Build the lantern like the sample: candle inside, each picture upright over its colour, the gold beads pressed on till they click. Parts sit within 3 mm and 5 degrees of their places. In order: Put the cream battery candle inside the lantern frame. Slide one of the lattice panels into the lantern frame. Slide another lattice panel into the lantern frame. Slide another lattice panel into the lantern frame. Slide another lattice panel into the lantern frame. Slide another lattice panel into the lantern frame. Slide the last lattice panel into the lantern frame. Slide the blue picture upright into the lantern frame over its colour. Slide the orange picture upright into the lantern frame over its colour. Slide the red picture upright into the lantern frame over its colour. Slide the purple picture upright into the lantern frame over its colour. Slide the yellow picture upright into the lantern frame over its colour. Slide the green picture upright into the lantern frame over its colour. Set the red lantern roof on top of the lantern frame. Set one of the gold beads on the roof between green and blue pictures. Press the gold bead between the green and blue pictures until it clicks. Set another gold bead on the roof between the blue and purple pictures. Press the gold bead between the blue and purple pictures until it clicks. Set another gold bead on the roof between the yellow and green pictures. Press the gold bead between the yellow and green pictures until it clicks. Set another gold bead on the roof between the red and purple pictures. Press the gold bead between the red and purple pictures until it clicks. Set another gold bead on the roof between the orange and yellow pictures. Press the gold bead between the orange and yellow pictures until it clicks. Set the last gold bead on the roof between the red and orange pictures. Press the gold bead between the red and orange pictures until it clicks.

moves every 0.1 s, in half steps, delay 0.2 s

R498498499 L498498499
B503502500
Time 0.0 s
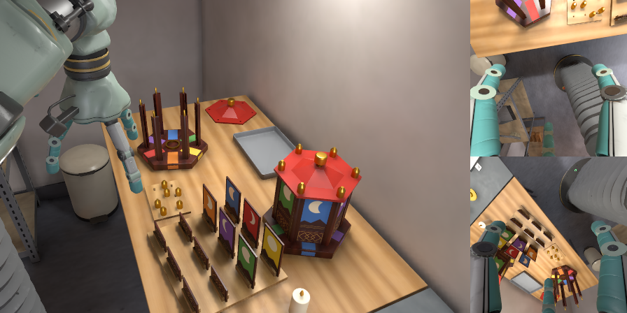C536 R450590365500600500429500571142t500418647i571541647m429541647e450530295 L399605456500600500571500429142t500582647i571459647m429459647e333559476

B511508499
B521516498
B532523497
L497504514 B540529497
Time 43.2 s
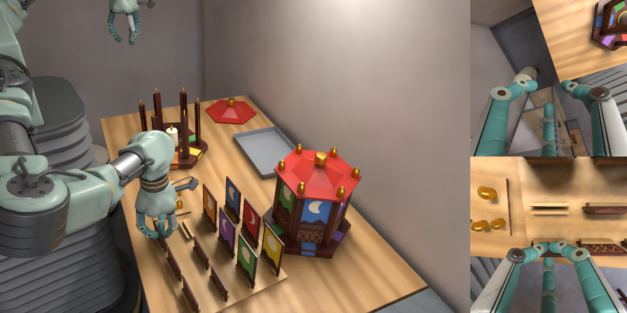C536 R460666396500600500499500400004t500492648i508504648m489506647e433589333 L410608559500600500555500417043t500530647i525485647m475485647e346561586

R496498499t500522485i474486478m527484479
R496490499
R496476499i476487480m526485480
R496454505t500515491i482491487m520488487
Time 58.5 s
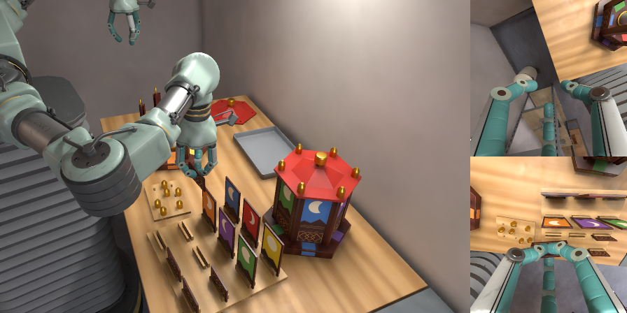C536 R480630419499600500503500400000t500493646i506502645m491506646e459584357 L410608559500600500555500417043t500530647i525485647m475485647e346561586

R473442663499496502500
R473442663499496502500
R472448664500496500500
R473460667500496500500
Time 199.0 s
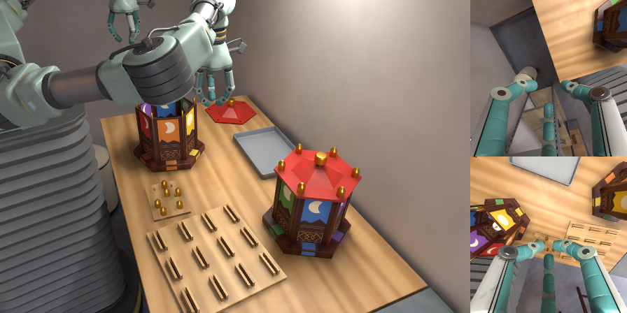C536 R488608455500600500518500402017t500483646i514508647m486509646e469561388 L410608559500600500555500417043t500530647i525485647m475485647e346561586

R495496502
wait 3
R498498499
hold
hold
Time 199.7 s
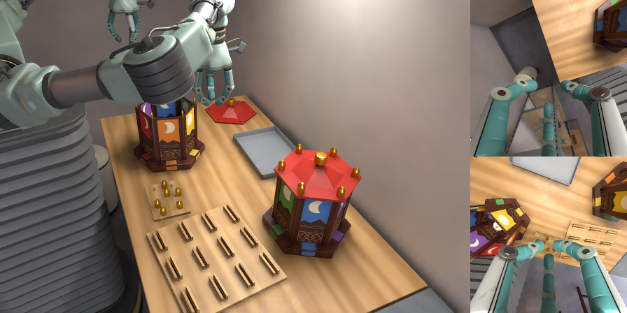C536 R488608456500600500518500402017t500483646i514508647m486509646e469561389 L410607559500600500555500417043t500530647i525485647m475485647e346561586

B500500498
B499501490
B499502479
B499503468
B498504458
B497506448
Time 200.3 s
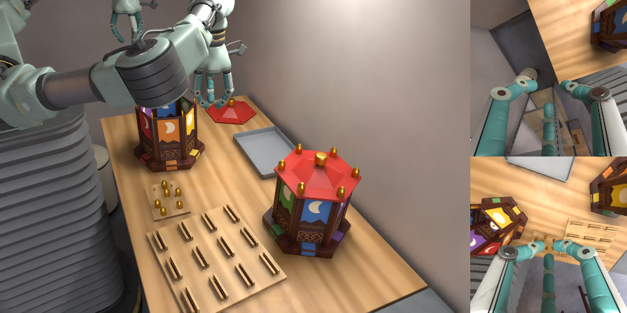C536 R487608449500600500513500401017t500483646i514508647m486509646e465561383 L415608556500600500551500414043t500530647i525485647m475485647e352561587

B497507439
B497507432
B496507427
B496508422
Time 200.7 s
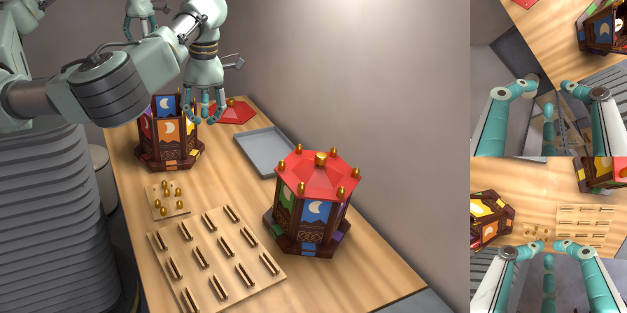C536 R481608423500600500493500400017t500483646i514508647m486509646e449561365 L431608543500600500533500406043t500530647i525485647m475485647e373561585

B496509419
B496509417
B496508418
B497508420
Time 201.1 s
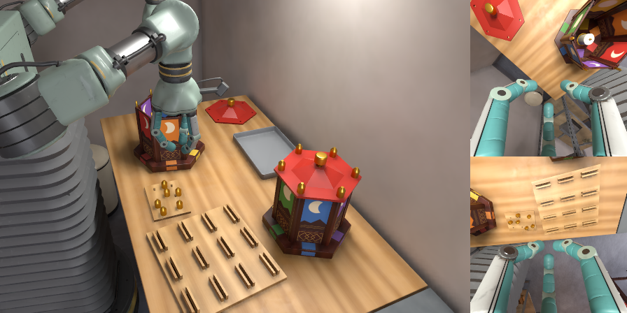C536 R469608398500600500472500404017t500483646i514508647m486509646e423561346 L445607525500600500513500401043t500530647i525485647m475485647e400561578

B497508423
B496508428
B496507434
B497506442
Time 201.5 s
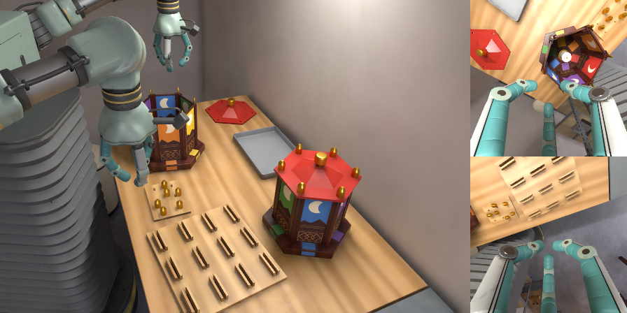C536 R449608371500600500450500414017t500483646i514508647m486509646e394561333 L458608501500600500488500401043t500530647i525485647m475485647e424561564

B498505451
B498504461
B499503471
B499501482
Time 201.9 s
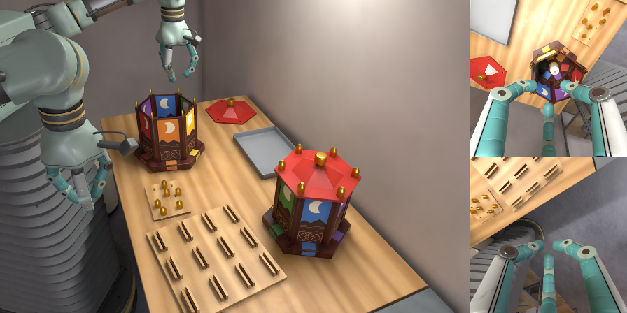C536 R437608360500600500439500421017t500483646i514508647m486509646e374561329 L461607488500600500476500403043t500530647i525485647m475485647e438561553

hold
hold
hold
hold
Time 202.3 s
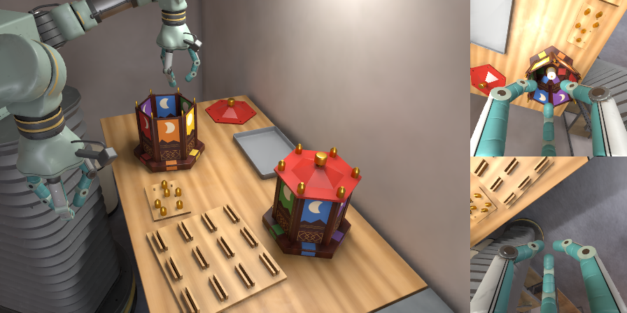C536 R433608358500600500437500423017t500483646i514508647m486509646e370561328 L461608484500600500473500404043t500530647i525485647m475485647e440561550

L502502511
L508508524500498500500
L519520547500496500500
L532532571500494500500
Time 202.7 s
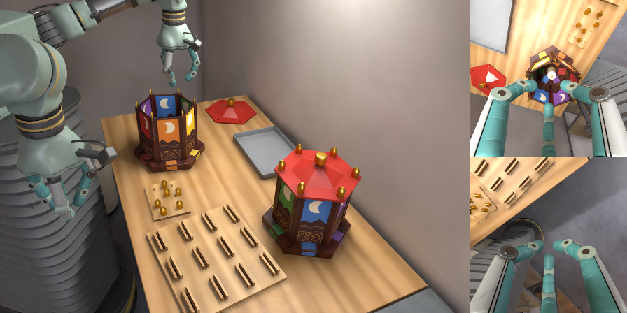C536 R433608358500600500437500423017t500483646i514508647m486509646e370561328 L462608485500600500473500404043t500530647i525485647m475485647e440561551

L545546597500492500500
L555556618500492500500
L561562631500490500500
L563562636501490498500
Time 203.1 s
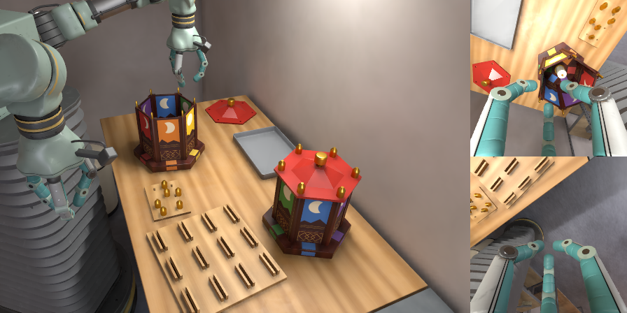C536 R433608358500600500437500423017t500483646i514508647m486509646e370561328 L470616501499600500477500403043t500530647i525485647m475485647e436566561

L563564636501490498500
L562564635501490498500
L562564633500490500500
L564562634501490498500
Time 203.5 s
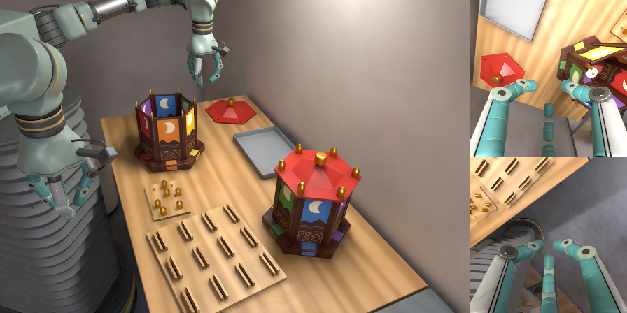C536 R433608358500600500437500423017t500483646i514508647m486509646e370561328 L481627523500600500483500401043t500530647i525485647m475485647e430573571

L563564636501490498500
L562562635501490498500
L559562630501490498500
L556562622503490499500
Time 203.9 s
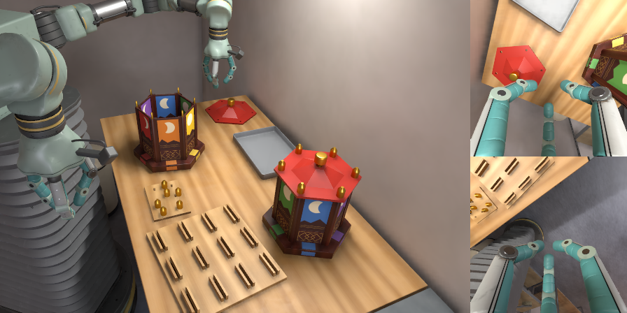C536 R433608358500600500437500423017t500483646i514508647m486509646e370561328 L490636543500600499488499401043t500530647i525485647m475485647e427578575

L545560597503492499500
L532558569
L516548538
L506538517501498498500
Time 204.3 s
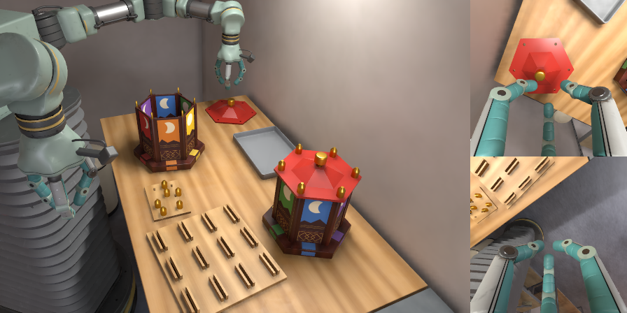C536 R433608358500600500437500423017t500483646i514508647m486509646e370561328 L499648561499600500493500400043t500530647i525485647m475485647e429583574

L501524504
L498514499
hold
hold
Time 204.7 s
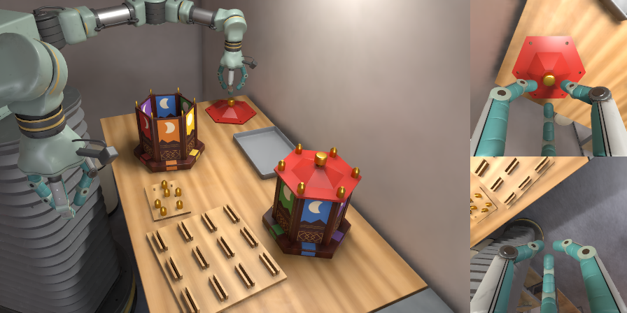C536 R433608358500600500437500423017t500483646i514508647m486509646e370561328 L500653562500600500493500400043t500530647i525485647m475485647e430586573

hold
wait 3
L495496496
hold
hold
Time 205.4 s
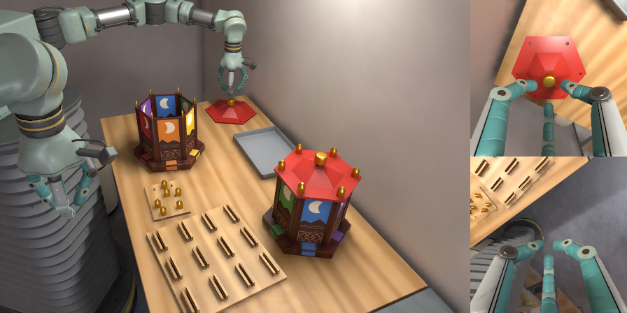C536 R433608358500600500437500423017t500483646i514508647m486509646e370561328 L500653562500600500494500400043t500530647i525485647m475485647e430586573

hold
L497508497
L499524496500502500500
L499544496
L499556497t500495500i496503500m504503500
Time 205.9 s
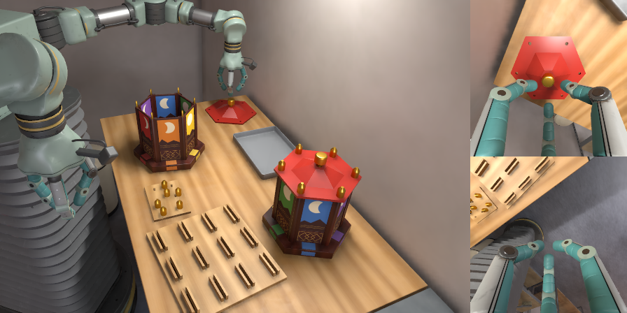C536 R433608358500600500437500423017t500483646i514508647m486509646e370561328 L500654562500600500493500400043t500530647i525485647m475485647e430587573

L498554499t500488500i491506500m509505500
L498544499t500492497i489506496m511506496
Lt500497500i497501500m503502500
L496510499t500497499i495502498m504502498
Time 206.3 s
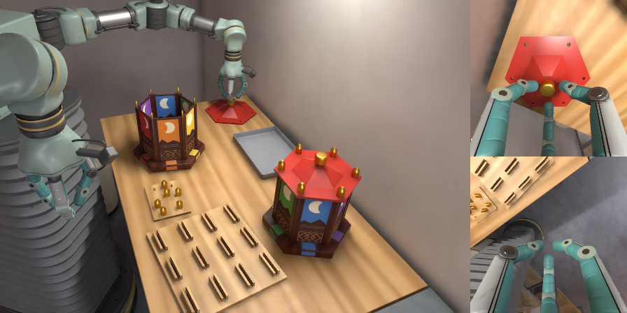C536 R433608358500600500437500423017t500483646i514508647m486509646e370561328 L500663562500600500493500400031t500523647i521488647m479488647e431591572

Lt500485494i482510491m517510491
Lt500474486i469518478m530517478
Lt500471482i466520472m534520472
Lt500472483m533519473
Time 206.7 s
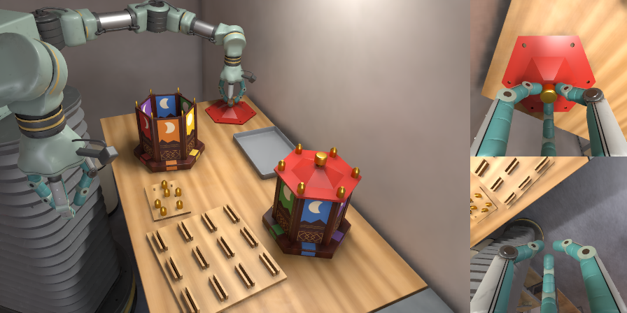C536 R433608358500600500437500423017t500483646i514508647m486509646e370561328 L500665562500600500493500400022t500519645i516490645m484491645e431592572

Li467519473m533519474
hold
L498490499
L498478499
L497452497
L492422493
L480394478500498500500
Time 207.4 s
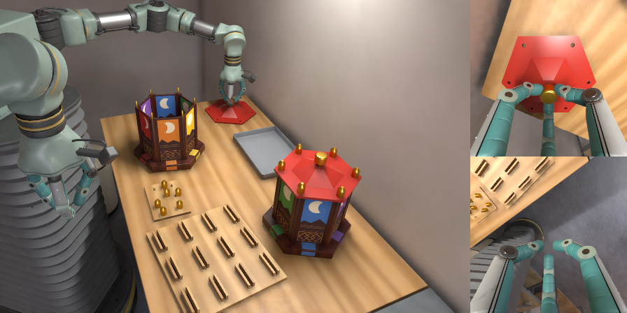C536 R433608358500600500437500423017t500483646i514508647m486509646e370561328 L500664562500600500493500400020t500518645i515491645m484491645e431590572

L464374457500494500500
L449366437500492500500
L436362424500490500500
L432364418500490500500
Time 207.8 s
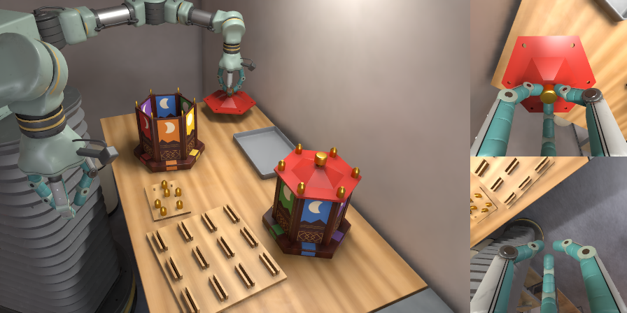C536 R433608358500600500437500423017t500483646i514508647m486509646e370561328 L497648558500600500494500400020t500518645i515491645m484491645e427582576

L431364415499488502500
L428370412499488502500
L423378406499488502500
L415398395500486500500
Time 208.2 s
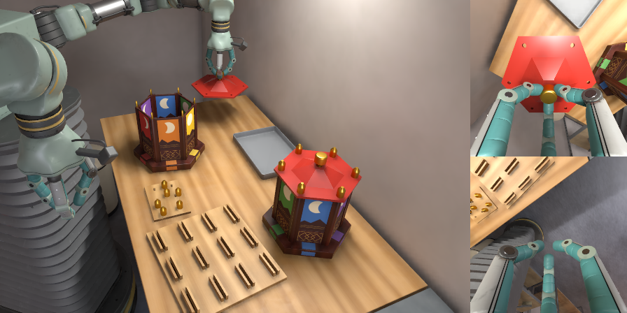C536 R433608358500600500437500423017t500483646i514508647m486509646e370561328 L487626545500600500500500400020t500518645i515491645m484491645e424574577

L406426383500484500500
L399452374500484500500
L394468370499484502500
L397476373499484502500
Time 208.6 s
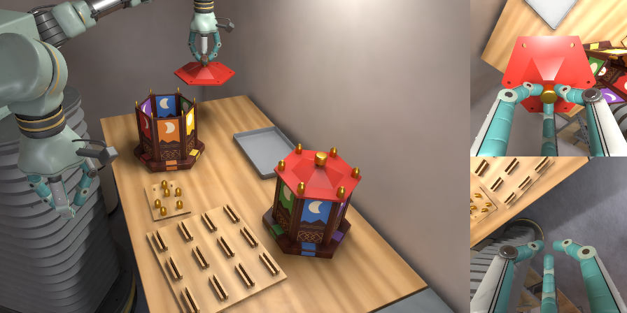C536 R433608358500600500437500423017t500483646i514508647m486509646e370561328 L473611527501600500508500400020t500518645i515491645m484491645e424568575

L401480381499484502500
L417490400499486502500
L437506426499490502500
L461520454
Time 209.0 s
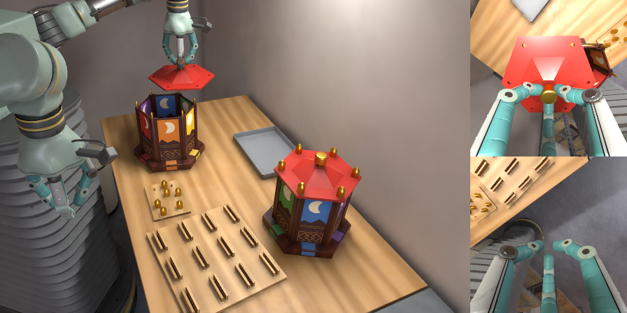C536 R433608358500600500437500423017t500483646i514508647m486509646e370561328 L455607505501600501518500402020t500518645i515491645m484491645e430565568

L478528477
L490526492
L496518499
hold
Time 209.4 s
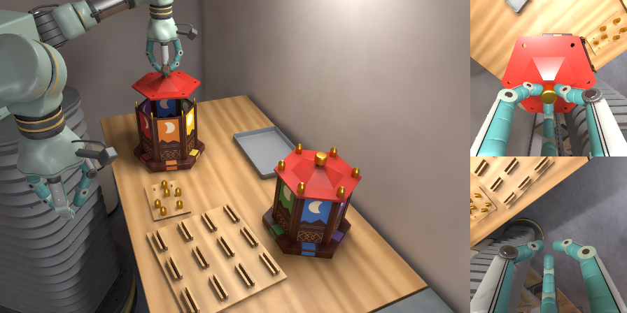C536 R433608358500600500437500423017t500483646i514508647m486509646e370561328 L451611499500600500520500402020t500518645i515491645m484491645e433567565

hold
hold
L497498501
hold
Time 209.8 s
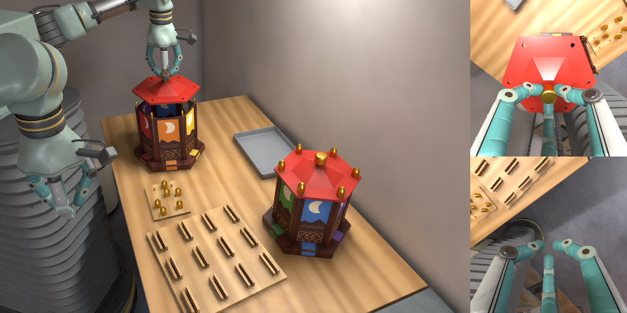C536 R433608358500600500437500423017t500483646i514508647m486509646e370561328 L451612499500600500520500402020t500518645i515491645m484491645e433568565

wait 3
L497498501
hold
hold
L499498491
L499498480
L500498466
L499498457
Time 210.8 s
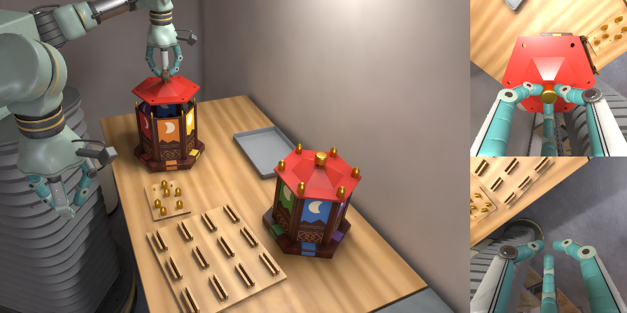C536 R433608358500600500437500423017t500483646i514508647m486509646e370561328 L451612498500600500520500402020t500518645i515491645m484491645e434569565

L500502460
L498508470
L498512482499502497500
L496514492
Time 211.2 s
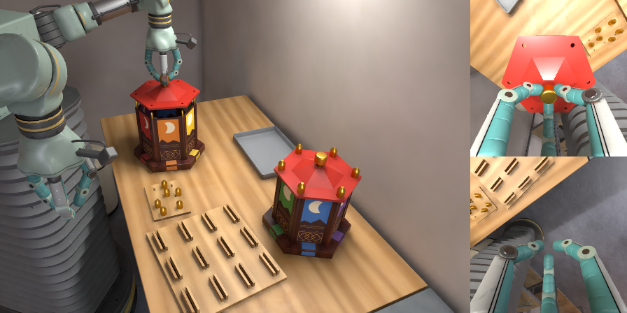C536 R433608358500600500437500423017t500483646i514508647m486509646e370561328 L451613492500600500520500402020t500518645i515491645m484491645e438568559

L496516499
L497516501
hold
hold
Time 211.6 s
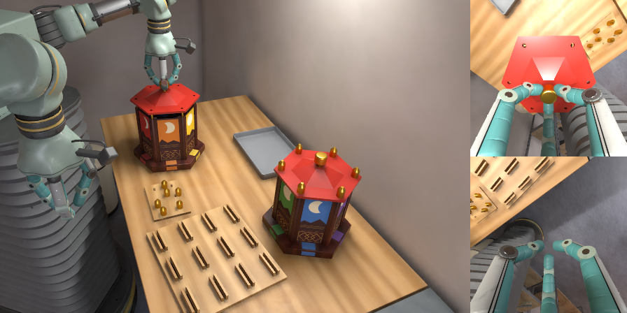C536 R433608358500600500437500423017t500483646i514508647m486509646e370561328 L451616491501600500519500402020t500518645i515491645m484491645e438570559

hold
hold
L497504501
L497512501
L497518501
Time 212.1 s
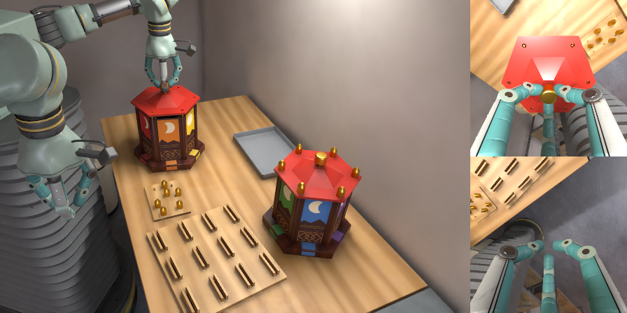C536 R433608358500600500437500423017t500483646i514508647m486509646e370561328 L451617491501600500519500402020t500518645i515491645m484491645e438571559

L497518501t500479488i474516481m526515482
L497512501t500493497i490506495m510505495
L497506501500500500500t500501500i501500500m499500500
Lt500502500i502499500m498499500
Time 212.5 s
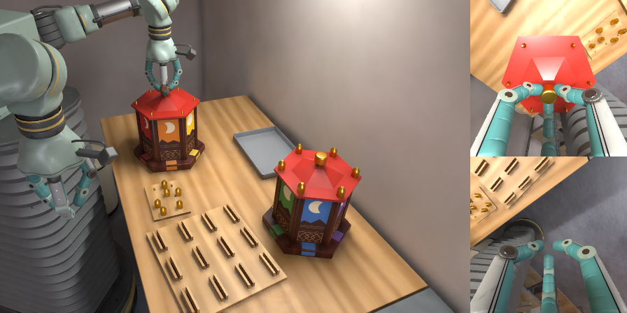C536 R433608358500600500437500423017t500483646i514508647m486509646e370561328 L451620491501600500520500402021t500518645i516491645m484491645e439572559

Lt500503500i502498500m498499500
Lt500503500i503498500m497498500
Lt500506501i505497501m495497501
Li505497501m495497501
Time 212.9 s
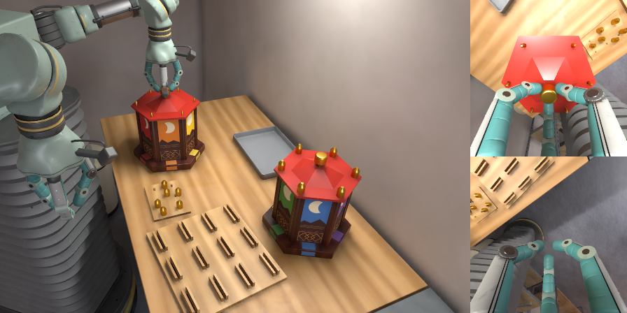C536 R433608358500600500437500423017t500483646i514508647m486509646e370561328 L451621491501600500520500402027t500522645i518489645m481489645e439573559

Lt500504501i504498501
hold
Lt500501500
Lt500501500i501500500
Lm499500501
